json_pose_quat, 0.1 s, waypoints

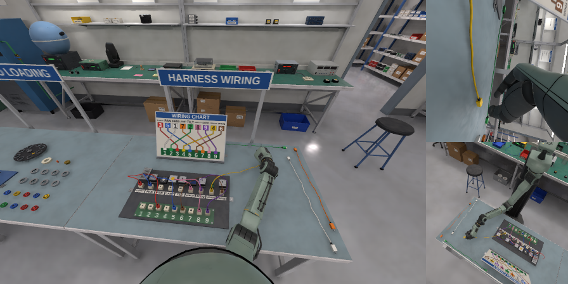R 732 -426 855, 40 -73 -55, 89 44 6, 11, tips 19 35 149, 20 78 151, 8 53 90, -13 49 80. Base. Head -6 42. Camera 113 -8 1580, 74 -7 -67, -10 -100 0
{"arm": {"position": [0.732, -0.426, 0.855], "rotation": [0.417, 0.477, 0.741, -0.224], "gripper": 0.011, "thumb": [0.019, 0.035, 0.149], "index": [0.020, 0.078, 0.151], "middle": [0.008, 0.053, 0.090], "ring": [-0.013, 0.049, 0.080]}, "base": [0.000, 0.000, 0.000], "head": [-0.099, 0.733]}

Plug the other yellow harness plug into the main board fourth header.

{"arm": {"position": [0.740, -0.442, 0.825], "rotation": [0.413, 0.476, 0.744, -0.221], "gripper": 0.012}, "head": [-0.116, 0.733]}
